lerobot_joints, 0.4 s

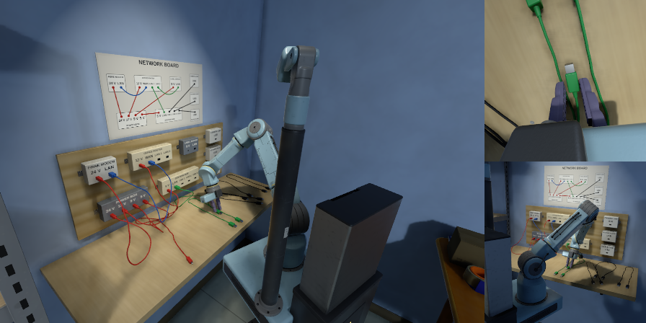R joints 18 48 45 112 -52 74 -168, 445 90 872, -42 -10 -90, -22 98 0, 20. Torso joints 506. Base. Camera -395 556 1496, 76 -54 -36, -56 -83 6
{"j1.pos": 18.4, "j2.pos": 48.3, "j3.pos": 45.2, "j4.pos": 111.6, "j5.pos": -52.3, "j6.pos": 74.1, "j7.pos": -167.8, "grip.pos": 28, "t1.pos": 505.6, "forward.pos": 0.0, "left.pos": 0.0, "turn_left.pos": 0.0}

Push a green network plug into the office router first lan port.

{"j1.pos": 18.5, "j2.pos": 48.3, "j3.pos": 45.2, "j4.pos": 111.6, "j5.pos": -52.3, "j6.pos": 74.1, "j7.pos": -167.7, "grip.pos": 0, "t1.pos": 505.6, "forward.pos": 0.0, "left.pos": 0.1, "turn_left.pos": 0.0}
